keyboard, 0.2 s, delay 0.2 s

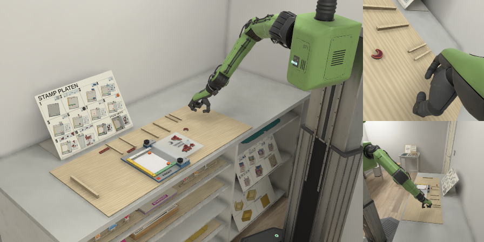R 111 1014 1905, 6 100 3, -94 5 35, 19, tips 17 23 106, 17 70 107, 6 44 74, -10 41 66. Base. Camera 1067, 1 49 87, 100 -2 0

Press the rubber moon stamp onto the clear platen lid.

B 0 0 3.8
